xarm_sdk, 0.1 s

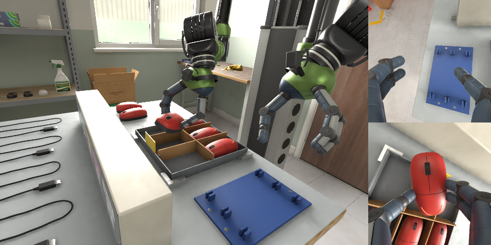R 547 155 123, 49 -15 -86, 43 -82 38, 44, tips 0 -30 144, 12 30 146, -12 31 146. L 470 426 173, 58 30 -76, 10 -95 -30, 79, tips 0 49 146, 12 -48 146, -12 -48 147. Camera 792 585 333, -49 -77 -41, -85 52 4
right.set_servo_cartesian([547.1, 155.0, 123.3, 156.0, -19.5, 35.9])
right.set_gripper_position(296)
right.move_thumb(0.0, -30.0, 144.2)
right.move_index(11.5, 30.4, 146.3)
right.move_middle(-11.5, 31.5, 146.1)
left.set_servo_cartesian([470.3, 425.5, 172.6, -158.4, -35.3, -7.1])
left.set_gripper_position(536)
left.move_thumb(0.0, 48.8, 145.5)
left.move_index(11.5, -47.8, 146.5)
left.move_middle(-11.5, -47.6, 146.5)

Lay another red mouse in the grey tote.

right.set_servo_cartesian([543.4, 189.1, 116.7, 171.1, -11.1, 13.5])
right.set_gripper_position(196)
right.move_thumb(0.0, -1.4, 133.3)
right.move_index(11.5, 6.2, 138.9)
right.move_middle(-11.5, 7.3, 139.5)
left.set_servo_cartesian([470.3, 425.5, 172.5, -158.4, -35.3, -7.1])
left.set_gripper_position(539)
left.move_thumb(0.0, 49.1, 145.5)
left.move_index(11.5, -48.4, 146.5)
left.move_middle(-11.5, -48.0, 146.5)
